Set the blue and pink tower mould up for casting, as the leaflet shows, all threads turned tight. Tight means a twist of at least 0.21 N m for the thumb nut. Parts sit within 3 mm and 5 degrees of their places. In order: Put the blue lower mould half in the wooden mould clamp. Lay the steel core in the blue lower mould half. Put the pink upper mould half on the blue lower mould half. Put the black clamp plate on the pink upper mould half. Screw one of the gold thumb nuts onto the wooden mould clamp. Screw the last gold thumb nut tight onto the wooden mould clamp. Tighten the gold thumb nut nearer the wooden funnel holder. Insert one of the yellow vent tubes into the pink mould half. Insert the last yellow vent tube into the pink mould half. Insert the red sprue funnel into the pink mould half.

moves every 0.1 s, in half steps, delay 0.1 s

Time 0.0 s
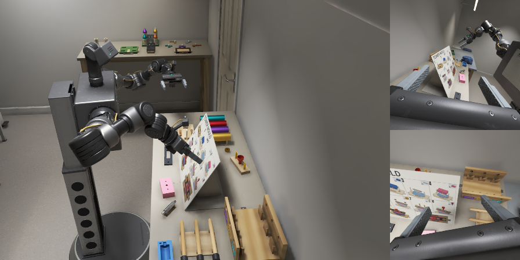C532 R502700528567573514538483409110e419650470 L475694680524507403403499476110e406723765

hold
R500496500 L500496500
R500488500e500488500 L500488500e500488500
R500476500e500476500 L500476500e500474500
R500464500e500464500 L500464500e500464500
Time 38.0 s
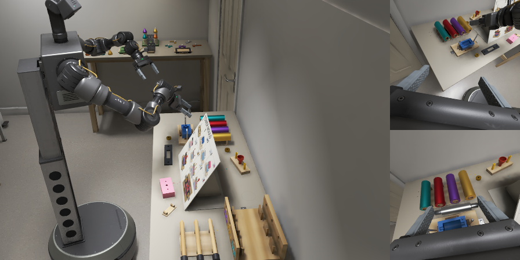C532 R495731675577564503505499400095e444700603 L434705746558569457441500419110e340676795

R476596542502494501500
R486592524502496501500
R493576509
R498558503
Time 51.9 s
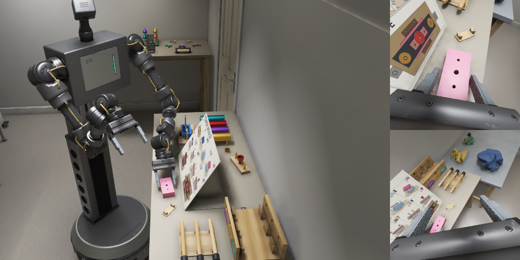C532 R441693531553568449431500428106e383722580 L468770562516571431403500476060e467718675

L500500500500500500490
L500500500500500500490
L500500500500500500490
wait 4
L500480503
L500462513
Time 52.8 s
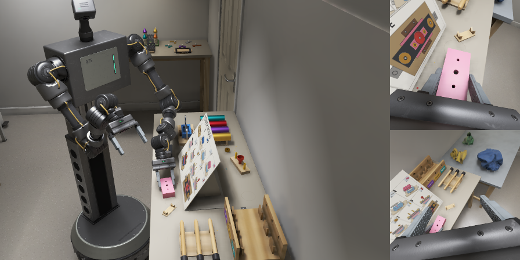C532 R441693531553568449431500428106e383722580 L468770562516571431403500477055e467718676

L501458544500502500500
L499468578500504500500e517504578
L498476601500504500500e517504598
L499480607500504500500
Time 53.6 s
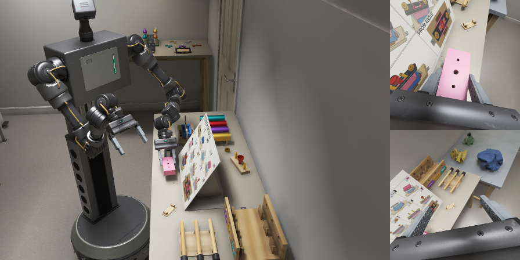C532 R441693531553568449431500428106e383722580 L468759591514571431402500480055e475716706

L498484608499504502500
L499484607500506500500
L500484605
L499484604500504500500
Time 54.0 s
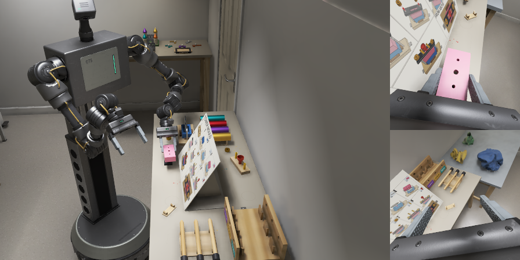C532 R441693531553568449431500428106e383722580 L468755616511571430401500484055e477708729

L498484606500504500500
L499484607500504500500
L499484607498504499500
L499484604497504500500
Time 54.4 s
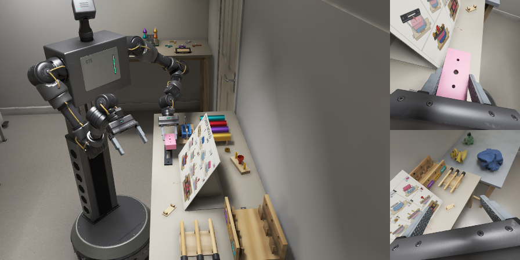C532 R441693531553568449431500428106e383722580 L468752639509571430401500486055e476693751

L498484601500504500500
L500486592500504500500
L499490571500504500500
L500494548
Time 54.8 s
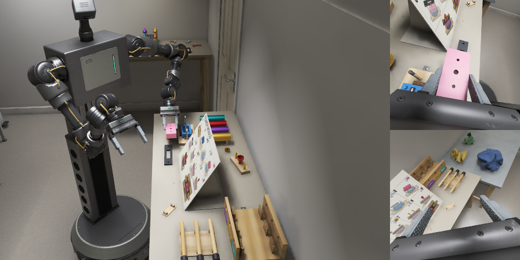C532 R441693531553568449431500428106e383722580 L468749661507571430401500489055e475672766

L500496526
hold
hold
hold
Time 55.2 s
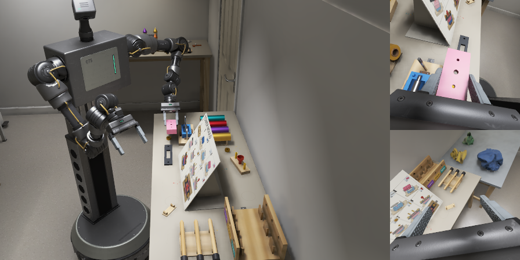C532 R441693531553568449431500428106e383722580 L468748667506571430400500490055e476665769

hold
L502506520
L508514542
L524520560
L544522566500502500500
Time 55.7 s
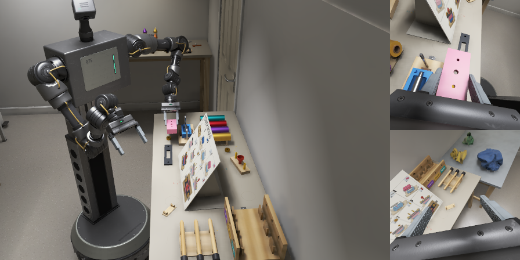C532 R441693531553568449431500428106e383722580 L469749671506571430400500490055e476662770

L570516551
L583508531
L574502516
L549500509
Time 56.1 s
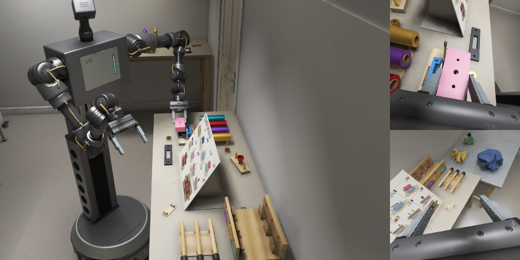C532 R441693531553568449431500428106e383722580 L482753682506571429400499492055e478654770

L525500504
hold
hold
hold
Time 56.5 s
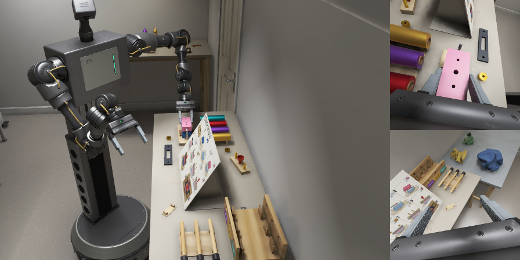C532 R441693531553568449431500428106e383722580 L489753683506571430400499491055e478653770

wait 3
L498498499
hold
L498498499
hold
hold
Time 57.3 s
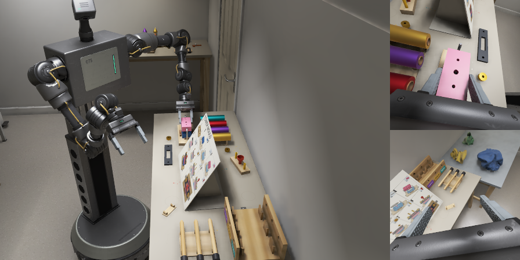C532 R441693531553568449431500428106e383722580 L489753683506571430400500491055e478653770

L499508502
L499516502
L499520502
L502516501
L502514501
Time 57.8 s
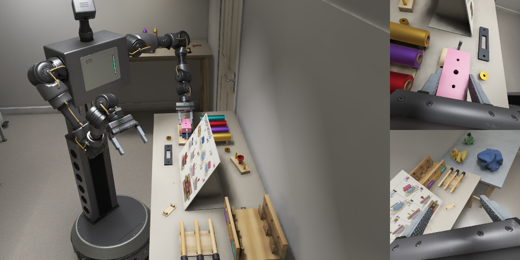C532 R441693531553568449431500428106e383722580 L488756683506571430400499491055e478656770

L500510500
L498506499
hold
hold
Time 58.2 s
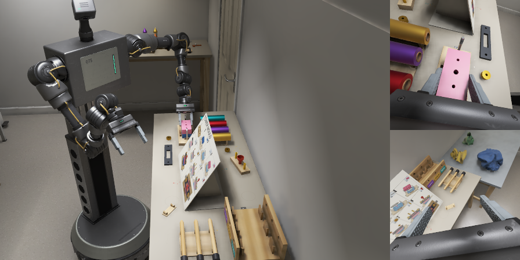C532 R441693531553568449431500428106e383722580 L489758683506571429400500491055e477658770

hold
L500504500500500500513
hold
hold
hold
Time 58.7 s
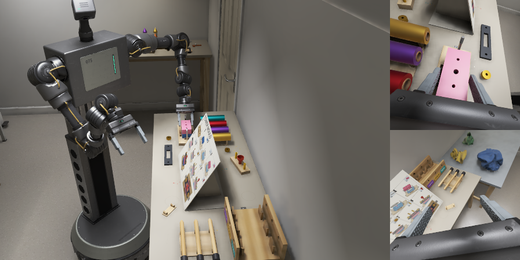C532 R441693531553568449431500428106e383722580 L489758683506571430400500491069e477658769

hold
hold
L497482513
L493466528500500500492
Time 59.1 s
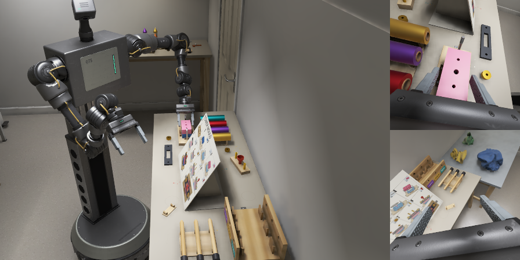C532 R441693531553568449431500428106e383722580 L489758683506571429400500491068e477658769

L486454527
L476452511
L461462469
L449478426
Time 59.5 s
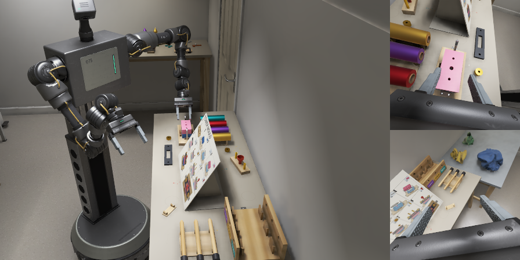C532 R441693531553568449431500428106e383722580 L485749687506571430400500491060e479647770

L444486404500502500500
L444488404
L443490405500502500500
L443500405500502500500
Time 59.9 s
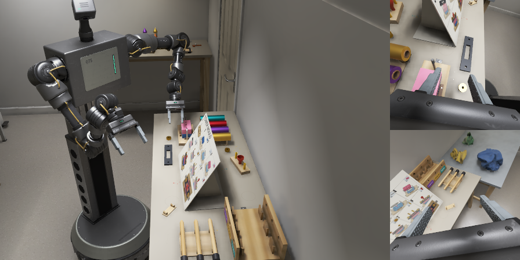C532 R441693531553568449431500428106e383722580 L473746668506571430400500492060e478658769

L453526414
L466552421
L482568427
L495568432
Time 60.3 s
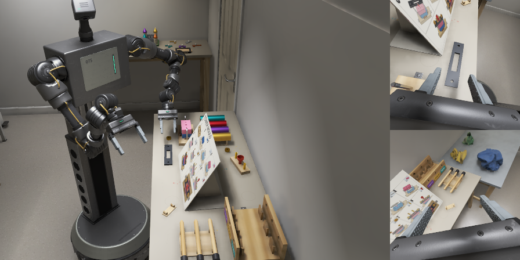C532 R441693531553568449431500428106e383722580 L464753650505571430400500493060e473684762

L501554447
L500536464
L501520483
hold
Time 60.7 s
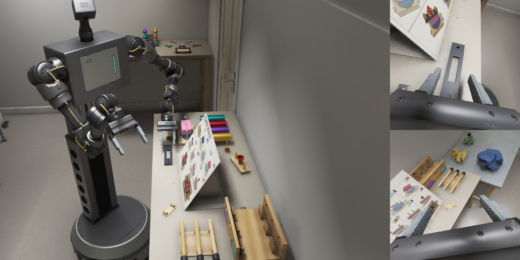C532 R441693531553568449431500428106e383722580 L464763639505571430400500493060e470699752

L500500500500502500500
hold
hold
hold
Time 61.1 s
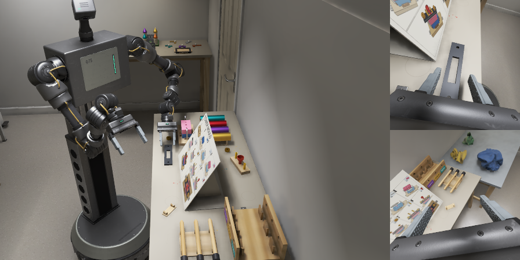C532 R441693531553568449431500428106e383722580 L464764639504571430400500494060e470700751

hold
L500498503
hold
hold
hold
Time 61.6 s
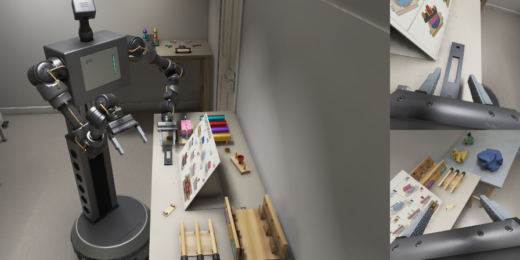C532 R441693531553568449431500428106e383722580 L464764640504571430400500494060e470700751

L502512488
L502522476
L502530468500498500500e498528470
L502530468e497526469
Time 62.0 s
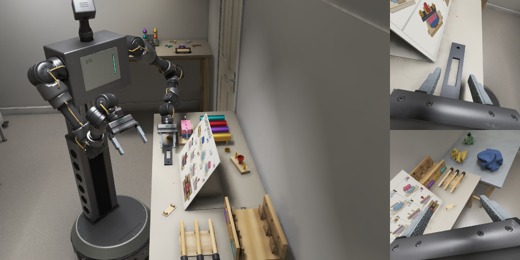C532 R441693531553568449431500428106e383722580 L465767636504571429400500494060e469702749

L502528471
L503524477
L502514488
hold
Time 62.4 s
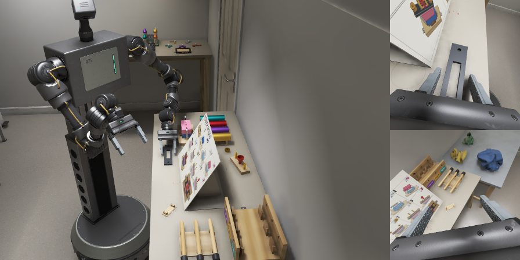C532 R441693531553568449431500428106e383722580 L465772631505571430400500493060e468707743

L500500500
L500500500500500500460
L500500500500500500460
L500498500500500500460
L500498500500500500460
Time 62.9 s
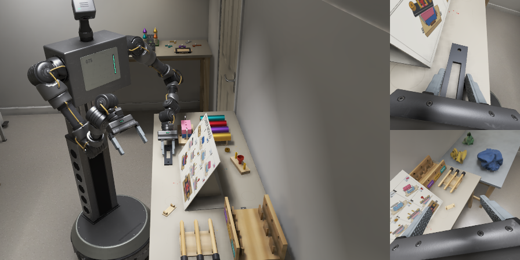C532 R441693531553568449431500428106e383722580 L465773631505571430400500493045e468708742

L500500500500500500490
L500500500500500500490
L498500499500500500490
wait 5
L500480503
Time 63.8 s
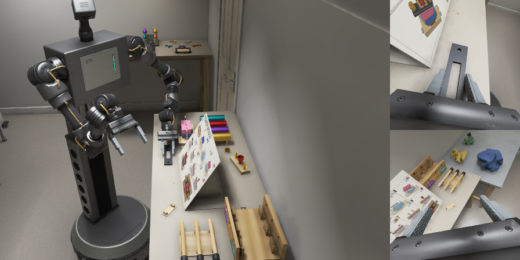C532 R441693531553568449431500428106e383722580 L465773630505571430400500493043e468708742

L502458507
L512440523
L522430543
L528426561
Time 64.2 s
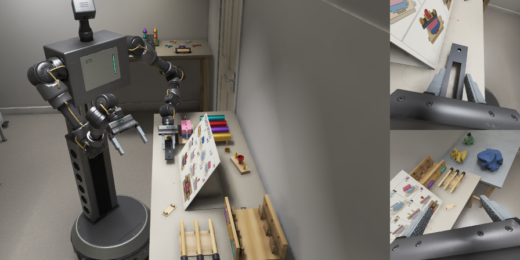C532 R441693531553568449431500428106e383722580 L467763634505571430400500493043e471704745

L530428568
L532432569
L534438573500498500500
L537448576
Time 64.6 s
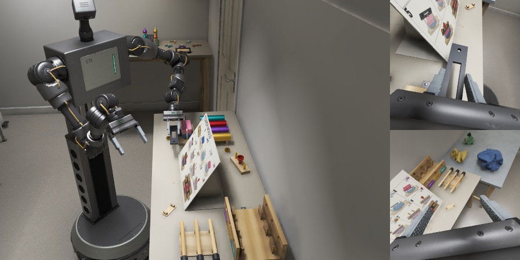C532 R441693531553568449431500428106e382722580 L474748648505571430400500493043e478684757

L539458582
L542476588
L544492592
L541504587500498500500
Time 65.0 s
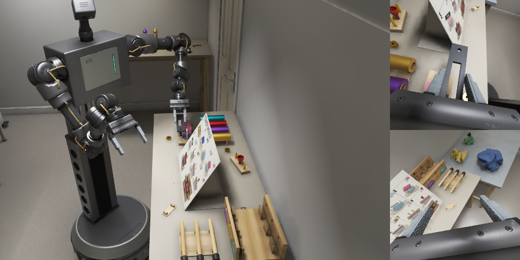C532 R441693531553568449431500428106e382722580 L481741664506571430400500492043e480659767

L537512578
L523522552
L511528524
L502520507
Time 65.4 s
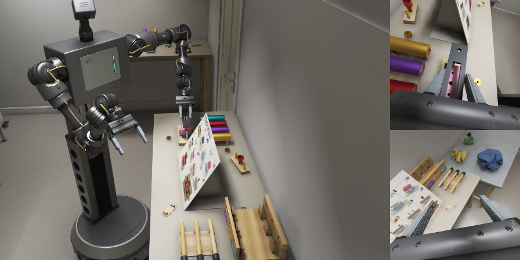C532 R441693531553568449431500428106e382722580 L489744680506571430400500491043e480646769

hold
hold
hold
hold
L500506500502500501500
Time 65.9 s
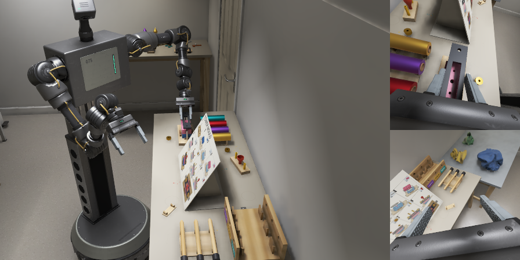C532 R441693531553568449431500428106e383722580 L489746681506571430400500491043e480648769

L500512500
L500516500
L500516500
L500518500
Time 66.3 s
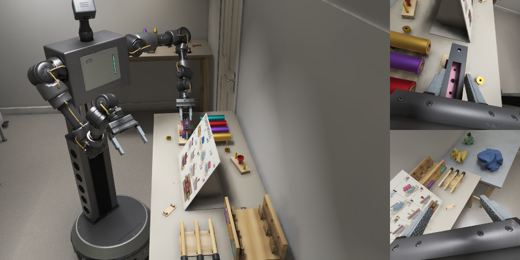C532 R441693531553568449431500428106e383722580 L489749681506572430400499491043e479650769

L498516499
L500510500
hold
hold
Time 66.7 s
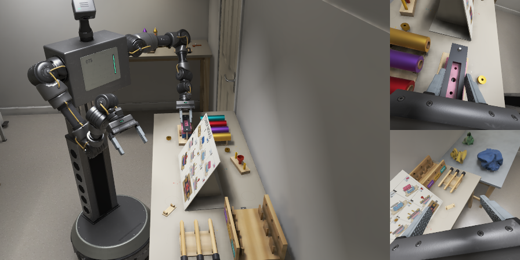C532 R441693531553568449431500428106e383722580 L489752681506572430400499491043e479653769

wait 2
L498500499
L498504499
L500506500498502499500
L499506502
L499506502
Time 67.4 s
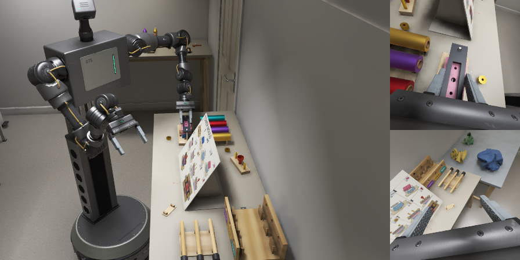C532 R441693531553568449431500428106e383722580 L489752680506572430400499491043e479654769

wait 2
L500500500
hold
L500500500500500500513
hold
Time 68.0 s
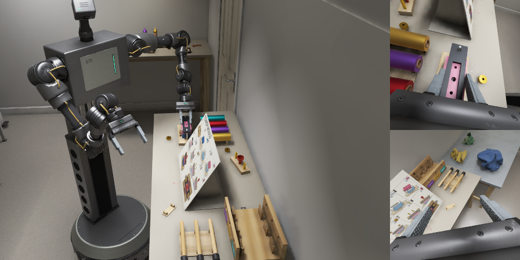C532 R441693531553568449431500428106e383722580 L489753681506571430400500492043e478655769

hold
hold
hold
hold
L499484514
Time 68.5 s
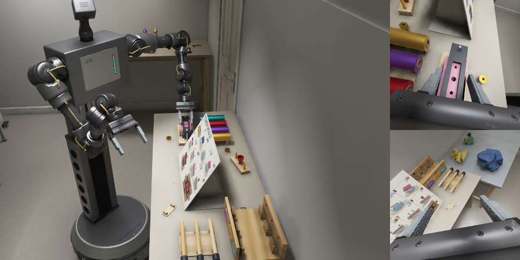C532 R441693531553568449431500428106e383722580 L489753681506571430400500492056e478655769

L500470526502496501489
L525466510504476508500
L553470481506452518500
L577480454510436523500
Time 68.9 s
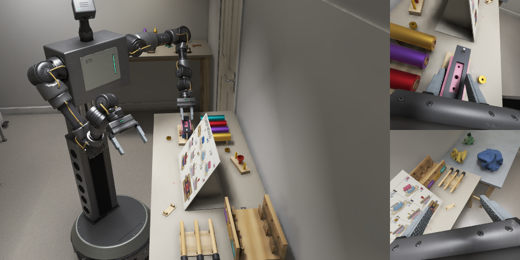C532 R441693531553568449431500428106e383722580 L493748683511573432402496480045e479648769

L587490439511428524500
L592492433512424527500
L590492436512424527500
L590492439512424527500
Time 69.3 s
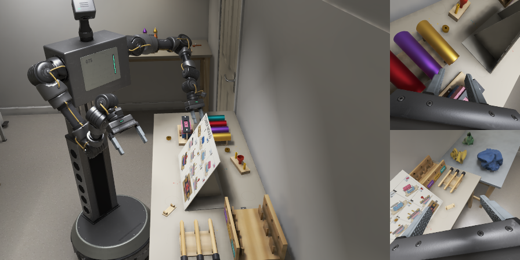C532 R441693531553568449431500428106e383722580 L511745670528581449428482433045e481661765

L588492438513422526500
L588494435513422528500e576564338
L582500433515424530500e581518324
L577506436515426532500e577478326
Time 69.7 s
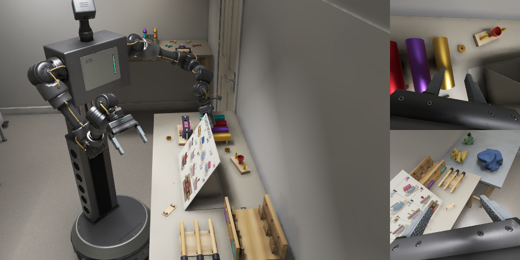C532 R441693531553568449431500428106e383722580 L530744657533591473479479405045e493680740

L570514441515430532500e563454335
L557528454513440531500e543452353
L543540463511452532500e525460366
L527552476508464529500e508476384
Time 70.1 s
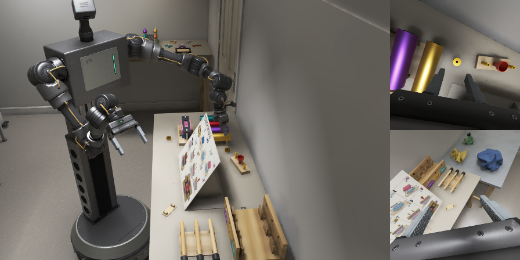C532 R441693531553568449431500428106e383722580 L544748645518598495528490405045e506673705

L518558484506476525500e497488392
L512562489504484521500e485496393
L508556493501490511500e485506416
L506546499500496503500
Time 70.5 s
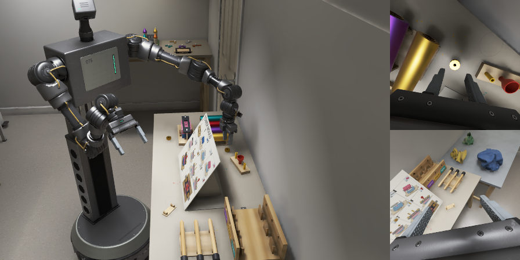C532 R441693531553568449431500428106e383722580 L547759641501600500544499410045e506669681

L500532503
hold
L502502501
hold
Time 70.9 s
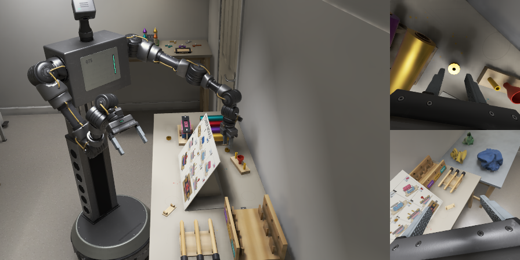C532 R441693531553568449431500428106e383722580 L548765641500600500546500411045e504672674

hold
hold
hold
L501518506500504500500
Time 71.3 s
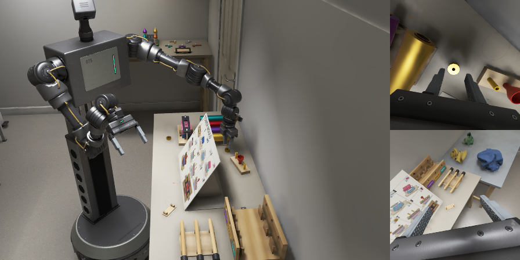C532 R441693531553568449431500428106e383722580 L548765641500600500546500411045e504672674

L499538507500508500500
L496546505
L497538500
L501520498e470518445
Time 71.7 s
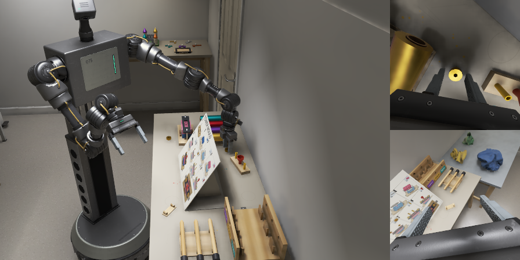C532 R441693531553568449431500428106e383722580 L548772642500600500543500410045e501675669

hold
hold
L500500503500500500460
L500502503500500500460
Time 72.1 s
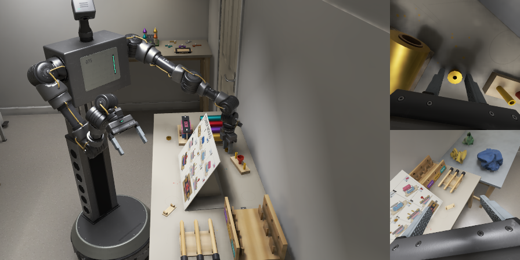C532 R441693531553568449431500428106e383722580 L548774642500600500543500409045e497677662

L500502500500500500460
L498500499500500500463
hold
hold
